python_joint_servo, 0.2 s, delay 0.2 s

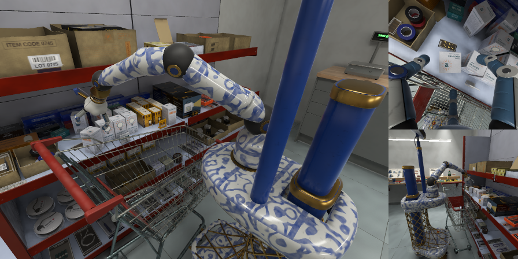R joints -54 51 -33 72 20 32 112, 666 358 976, 55 11 -83, 7 -99 -8, 101, tips 0 -58 146, 51 29 147, -51 29 147. Torso joints 543. Base. Camera -211 607 1413, 60 -62 -50, -70 -71 5
arm.servo_j([-0.940, 0.894, -0.582, 1.248, 0.350, 0.551, 1.951])
arm.gripper.move(0.101)
arm.move_thumb(0.000, -0.058, 0.146)
arm.move_index(0.051, 0.029, 0.147)
arm.move_middle(-0.051, 0.029, 0.147)
torso.move(0.543)
base.move(0.000, 0.000, 0.000)

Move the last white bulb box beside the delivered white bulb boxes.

arm.servo_j([-0.912, 0.992, -0.558, 1.209, 0.373, 0.493, 1.962])
arm.gripper.move(0.099)
arm.move_thumb(0.000, -0.057, 0.147)
arm.move_index(0.050, 0.029, 0.147)
